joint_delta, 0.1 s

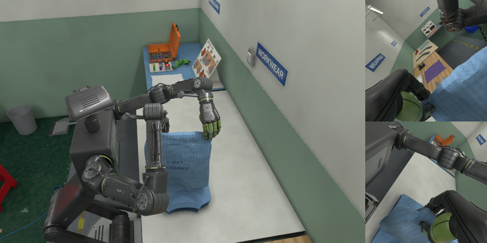R joints 111 47 -53 110 128 -96 1, 293 -134 419, 1 -5 -100, 15 99 -5, 6, tips 16 42 122, 22 64 125, 4 62 125, -13 60 121, -28 61 109. L joints 107 -4 -63 44 116 -77 -39, 504 -160 418, 4 -27 -96, 6 96 -27, 3, tips 15 -33 124, 21 -50 126, 4 -51 127, -12 -48 122, -28 -49 109. Torso joints 354. Base. Camera 280 -1008 1173, 11 78 -61, 99 -16 -2

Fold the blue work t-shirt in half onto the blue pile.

R502497499500499501503494t504528485i498482493m501490496r501495498l500500500 L499504501505500501501497t505462482i498522489m501514492r500501500 B500463500
